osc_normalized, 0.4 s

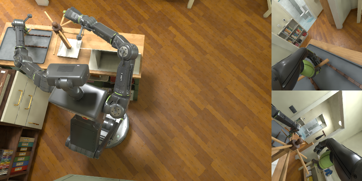R 473 285 1211, 37 51 -77, -3 84 54, 24, tips 15 27 125, 24 67 126, 7 66 125, -10 40 66, -21 39 60. L 414 772 900, 1 -1 -100, -26 -97 1, 8, tips 14 -34 124, 24 -56 126, 6 -56 125, -10 -43 57, -21 -41 52. Base. Camera -129 -365 2169, 29 9 -95, 35 -94 2

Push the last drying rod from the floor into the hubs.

[-0.001, -0.001, 0.000, 0.000, 0.000, 0.000, 0.50, 0.000, 0.000, 0.000, 0.000, 0.000, 0.000, 0.000, 0.000, 0.000, 0.000, 0.000, 0.000, 0.000, 0.000, 0.000, 0.068, -0.283, 0.434, -0.020, 0.012, -0.024, 1.00, 0.000, 0.000, 0.000, 0.000, 0.000, 0.000, 0.000, 0.000, 0.000, 0.000, 0.000, 0.000, 0.000, 0.000, 0.000, 0.000, 0.000, 0.000]
